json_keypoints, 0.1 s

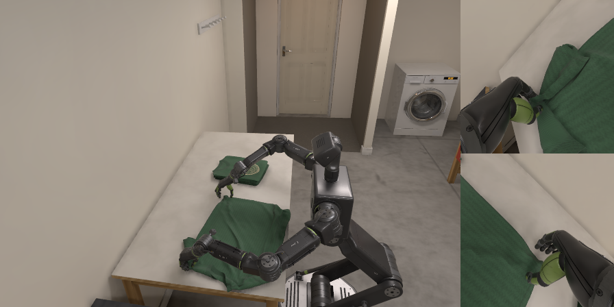R 598 -208 42, -3 0 -100, 100 7 -3, 57, tips 15 12 125, 21 83 126, 4 86 125, -12 85 122, -27 87 109. L 651 312 16, 0 0 -100, -97 24 0, 0, tips 15 -43 122, 16 -59 125, 4 -56 125, -13 -52 122, -27 -53 109. Base. Camera 186 1280 1201, 21 -85 -49, -98 -20 -6
{"right": {"points": [601.4, -207.7, 161.7, 559.6, -210.7, 42.7, 636.9, -205.4, 40.7], "thumb": [15.2, 12.1, 124.8], "index": [20.7, 83.2, 125.6], "middle": [4.1, 85.9, 125.4], "ring": [-12.4, 85.5, 121.6], "little": [-27.2, 86.9, 108.9]}, "left": {"points": [650.5, 311.9, 135.7, 641.3, 314.6, 15.7, 660.8, 309.7, 15.8], "thumb": [14.9, -42.5, 122.0], "index": [16.3, -59.1, 125.1], "middle": [4.2, -56.1, 125.0], "ring": [-13.0, -51.6, 121.8], "little": [-27.1, -53.2, 108.8]}, "base": [0.0, 0.0, 0.000]}

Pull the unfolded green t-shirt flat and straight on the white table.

{"right": {"points": [608.5, -207.7, 158.4, 571.1, -210.9, 39.7, 636.9, -207.0, 37.3], "thumb": [16.2, 25.1, 122.7], "index": [20.7, 77.2, 124.6], "middle": [4.1, 81.9, 124.4], "ring": [-12.4, 83.0, 121.6], "little": [-27.2, 85.1, 108.9]}, "left": {"points": [650.5, 312.6, 133.0, 640.9, 315.5, 13.0, 660.3, 310.7, 13.0], "thumb": [19.1, -69.9, 107.6], "index": [19.6, -38.7, 117.0], "middle": [4.7, -46.8, 120.7], "ring": [-12.9, -52.3, 121.8], "little": [-27.5, -53.6, 108.9]}, "base": [0.1, 0.1, 0.000]}
